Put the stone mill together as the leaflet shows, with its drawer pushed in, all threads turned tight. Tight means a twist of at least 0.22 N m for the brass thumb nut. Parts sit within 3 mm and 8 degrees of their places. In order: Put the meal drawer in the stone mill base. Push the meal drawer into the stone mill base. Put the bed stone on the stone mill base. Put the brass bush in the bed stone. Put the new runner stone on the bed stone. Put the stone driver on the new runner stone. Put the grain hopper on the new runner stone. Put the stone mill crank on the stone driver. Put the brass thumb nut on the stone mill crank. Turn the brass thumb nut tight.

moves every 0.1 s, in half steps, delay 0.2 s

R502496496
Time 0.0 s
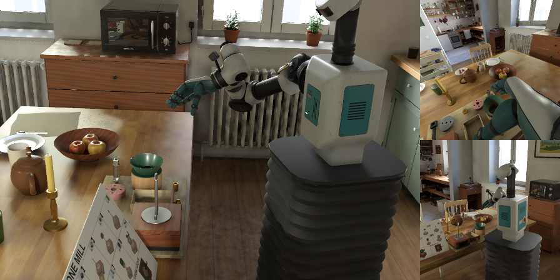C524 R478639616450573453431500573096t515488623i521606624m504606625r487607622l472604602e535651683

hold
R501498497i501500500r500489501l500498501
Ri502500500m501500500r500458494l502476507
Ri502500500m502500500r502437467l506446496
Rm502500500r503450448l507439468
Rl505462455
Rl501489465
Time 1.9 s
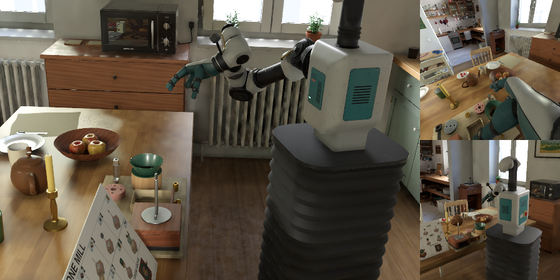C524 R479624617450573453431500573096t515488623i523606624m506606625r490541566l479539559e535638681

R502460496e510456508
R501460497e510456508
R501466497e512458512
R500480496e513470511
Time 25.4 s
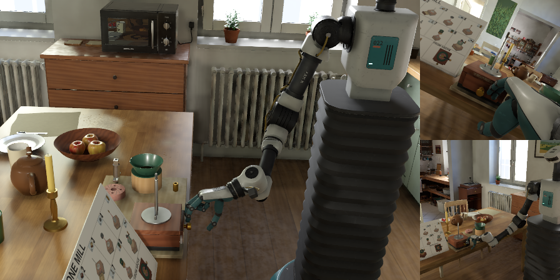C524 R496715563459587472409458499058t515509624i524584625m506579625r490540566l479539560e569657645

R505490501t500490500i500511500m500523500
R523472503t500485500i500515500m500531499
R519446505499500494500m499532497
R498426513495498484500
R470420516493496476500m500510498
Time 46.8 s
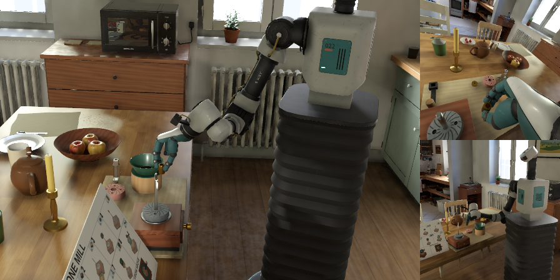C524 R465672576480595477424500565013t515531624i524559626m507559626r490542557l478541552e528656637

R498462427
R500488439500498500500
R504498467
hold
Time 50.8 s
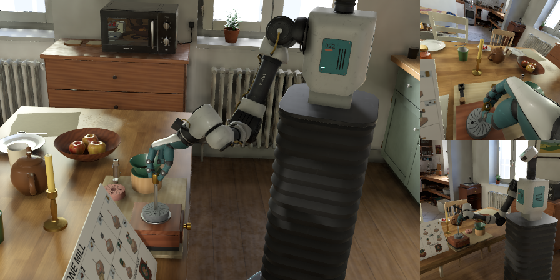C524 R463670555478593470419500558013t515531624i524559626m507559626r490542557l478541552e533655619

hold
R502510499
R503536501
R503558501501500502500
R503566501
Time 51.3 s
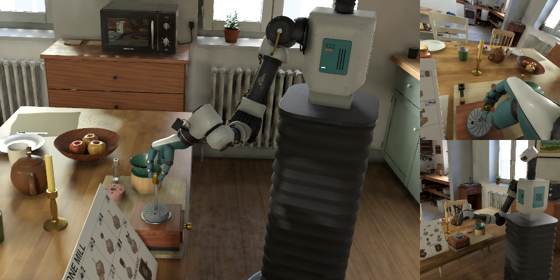C524 R463670555478593470419500558013t515531624i524559626m507559626r490542557l478541552e533655619

R503566501
R503556501
R503544501t502509498i500494498m499496498
R503528501t502507498i500495498
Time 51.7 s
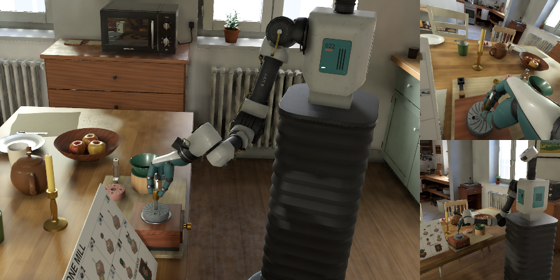C524 R463685555477593471419499558013t515531624i524559626m507559626r490542557l478541552e537657622

R503512501
R503502501m500497499
Rt500508498m500498499
hold
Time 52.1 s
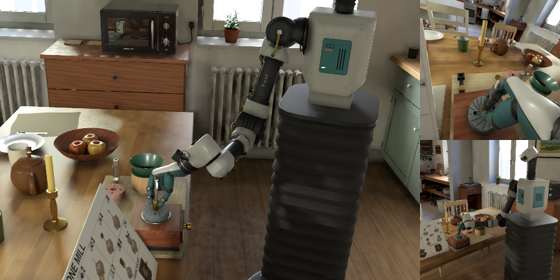C524 R463692555477593470419499558012t516531624i525559626m506558625r490542557l478541552e538657622

hold
Rt500504499i499498499m500499499
Rt501500500i500499500m500499500
Rt500498500i500502500m500502500
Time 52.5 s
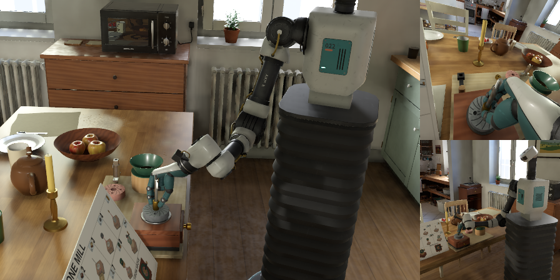C524 R464692555477593470419499558012t516531624i525559626m506558625r490542557l478541552e538657623

Rt500496500i500504500m500504500
Rt500490500i501512500m500513500r500500502l500500502
Rt500479499i499522499m500523500l500499504
Rt500470500i499529500m500531500r500498506
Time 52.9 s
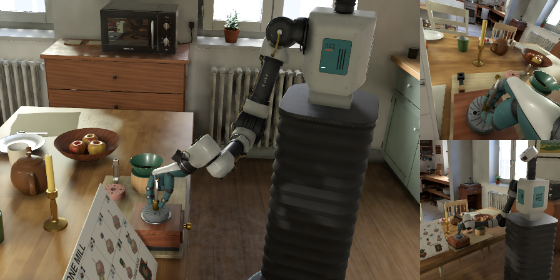C524 R464692555477593470419499558019t516528624i525563626m506561625r490542557l478541552e538657623

Rt499472500i499526500m500529500l501498505
Rt499483500r500500503l501499503
Ri500509499r500500502l501499503
Rr500500502
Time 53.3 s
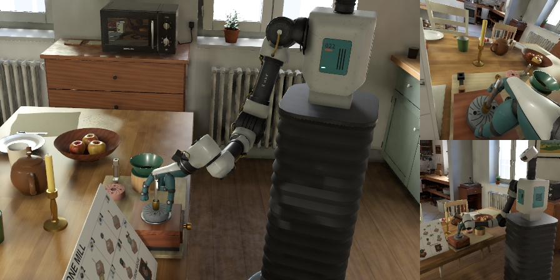C524 R464693555477593470419499558085t515495625i524595626m506596626r490540563l478539558e538658623

hold
Rr500500502
Rr500500501
R502484503
R508462509
R507452519500494500500
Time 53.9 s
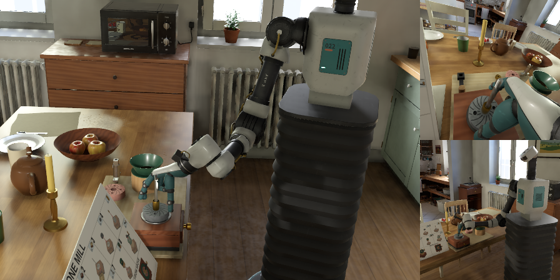C524 R464692555477593470419499558093t515493624i524601625m506600625r490540566l479539560e538657622

R497458530500482500500
R488476538500472500500
R483492538500468500500
R480502536500466500500
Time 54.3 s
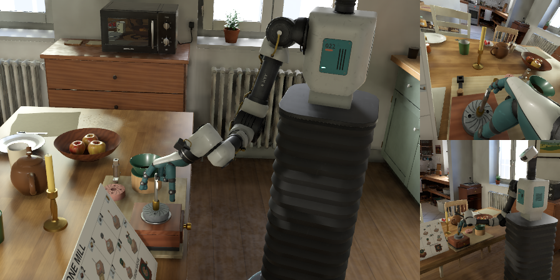C524 R464685559479593469415499553093t515493624i524601625m506600625r490540566l479539560e536658628

R478506532500466500500
R480506529500470500500
R486506523497476499500
R492502514498484501500
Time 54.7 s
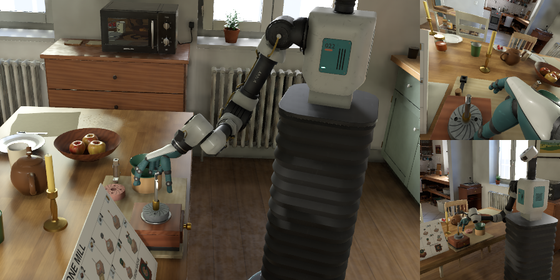C524 R459685567488593465405499530093t515493624i524601625m506600625r490540566l479539560e526655647

R497498507500492500500
hold
hold
hold
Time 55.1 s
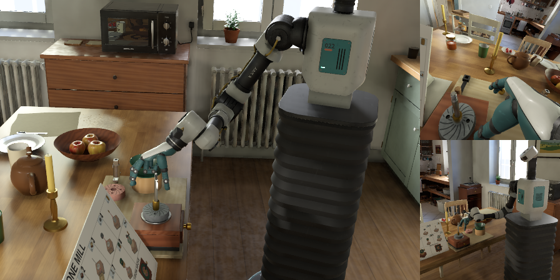C524 R457686570493593463402499518093t515493624i524601625m506600625r490540566l479539560e520650657

R502498499
hold
R501500497
hold
hold
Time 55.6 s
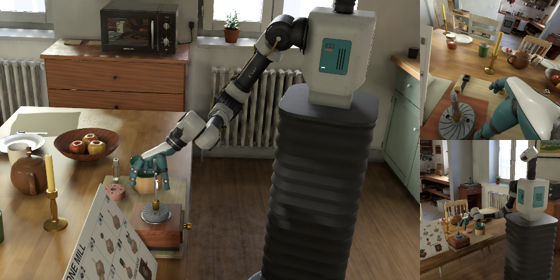C524 R457686570493593463402499518093t515493624i524601625m506600625r490540566l479539560e520650657

hold
B499499500
B496496500
B492492500
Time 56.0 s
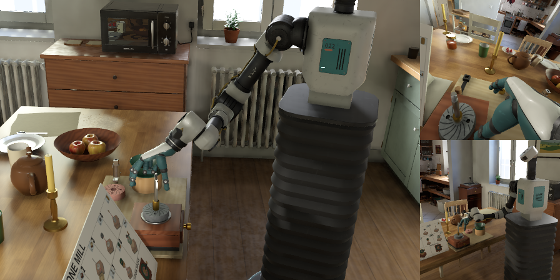C524 R457686570493593463402499518093t515493624i524601625m506600625r490540566l479539560e521651656

B487488500
B483484500
B479480501
B476477501
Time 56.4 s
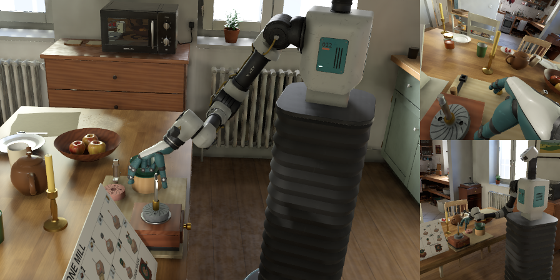C524 R455687575493593463402499518093t515493624i524601625m506600625r490540566l479539560e518650661

B474475500
B472473500
B470471501
B469470501
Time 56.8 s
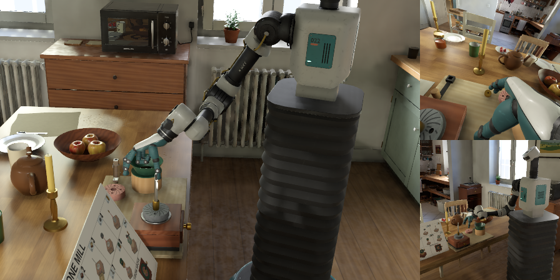C524 R448687589493593463402499518093t515493624i524601625m506600625r490540566l479539560e513650674

B469470500
B469470500
B470471501
B473474501
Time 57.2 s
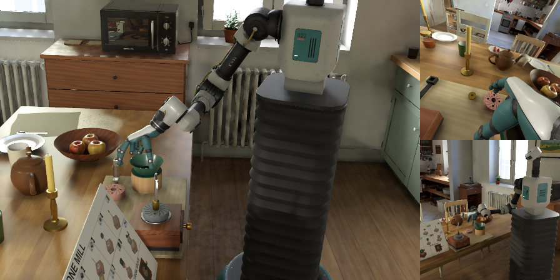C524 R441687606493593463402499517093t515493624i524601625m506600625r490540566l479539560e505650690

B475476500
B477478500
B481481500
B484485500
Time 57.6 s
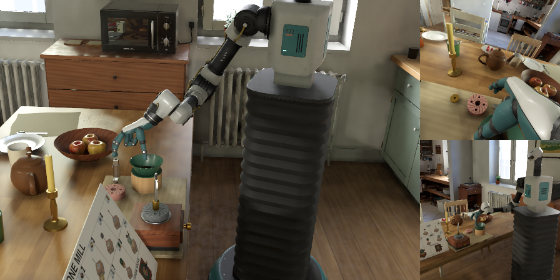C524 R434686621493593463402499517093t515493624i524601625m506600625r490540566l479539560e498651706

B488489500
B493493500
hold
R501498495
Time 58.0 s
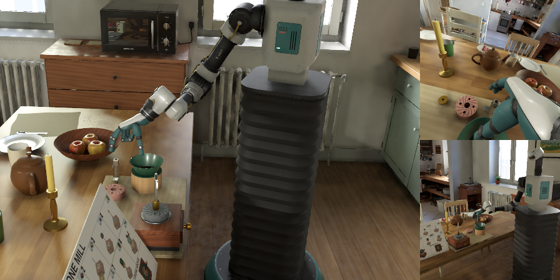C524 R431686630493592463402499517093t515493624i524601625m506600625r490540566l479539560e494651715

hold
hold
hold
R488500491500490500500
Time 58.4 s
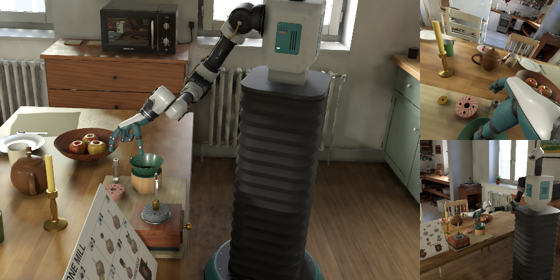C524 R431686629493593463402499517093t515493624i524601625m506600625r490540566l479539560e494651716

R475502478500478500500
R465504470500470500500
R463506466500466500500
R463510466500464500500
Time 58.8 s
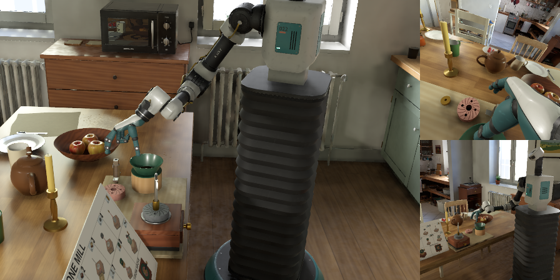C524 R427687626497593462400500506093t515493624i524601625m506600625r490540566l479539560e491649715

R466514467498464501500
R471520471498462501500
R476524475498462501500
R482530478500464500500
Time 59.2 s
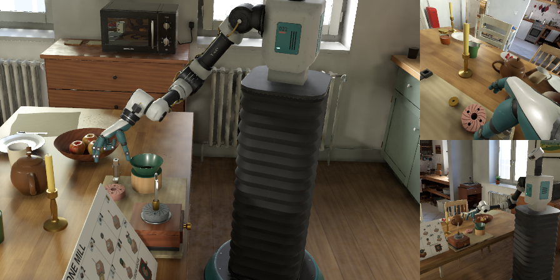C524 R419691619508592463402500479093t515493624i524601625m506600625r490540566l479539560e485646711

R491534482500464500500
R502536487497464499500
R508534490497464499500
R516534495500464500500
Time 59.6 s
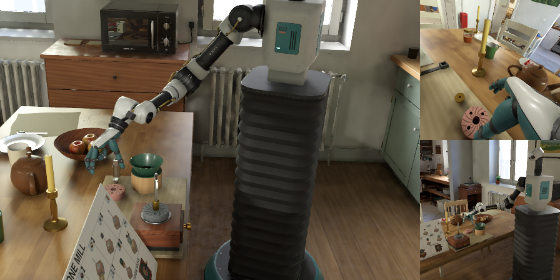C524 R416698615518592466412500453093t515493624i524601625m506600625r490540566l479539560e482644705

R521532496500464500500
R520526497500470500500
R515518498498478501500
R512508500501488502500
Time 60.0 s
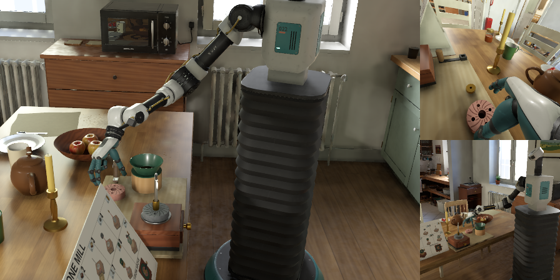C524 R419707614527592472428500431093t515493624i524601625m506600625r490540566l479539560e480643700

R505500501501496502500
R503496501
hold
hold
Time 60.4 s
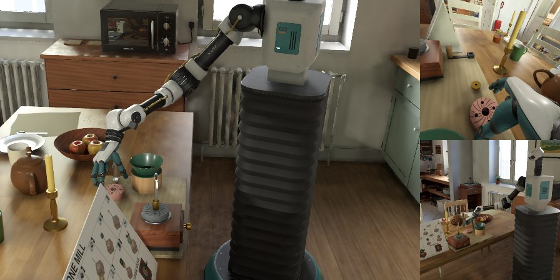C524 R420709614529592474433500426093t515493624i524601625m506600625r490540566l479539560e479643697

hold
hold
R504494502
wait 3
R501518502
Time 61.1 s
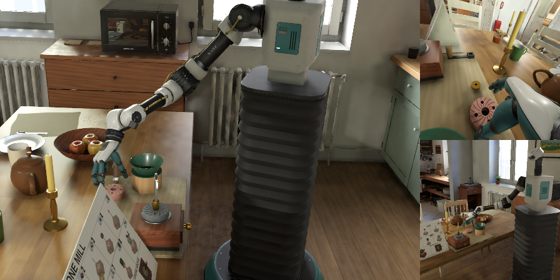C524 R420709614529592474433499426093t515493624i524601625m506600625r490540566l479539560e479642698

R500540500501500497500
R502546499
R502538499
R503522501
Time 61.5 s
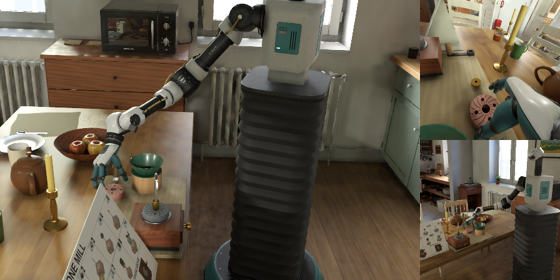C524 R420713614530592474433500426093t515493624i524601625m506600625r490540566l479539560e480643694

R503504501
hold
Rm500501500
Rt500504500i500494500m500495500
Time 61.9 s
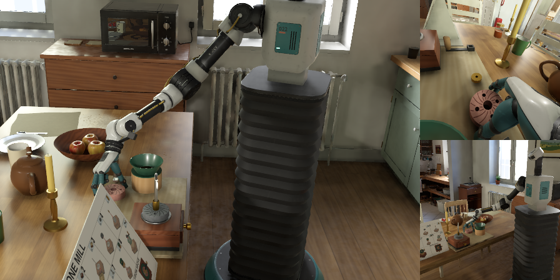C524 R420719614530592474433500426093t515493624i524601625m506600625r490540566l479539560e480642689

hold
Rt500504500i500495500m500495500
Rt500503500i500495500m500495500
Rt500504500i500495500m500495500
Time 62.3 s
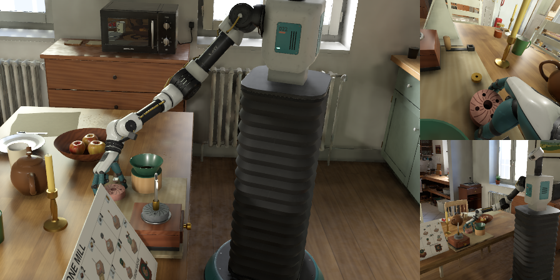C524 R420719614530592474433500426085t515496625i524596625m506598625r490540566l479539560e480642689

Ri500495500m500495500
Rt500503499i499500500m500495500
Rt500499499i500501500m500495500
Rt500498500m500495500
Rt500509501i500494500
Rt501527500i499486501m499488500r500500497l500501498
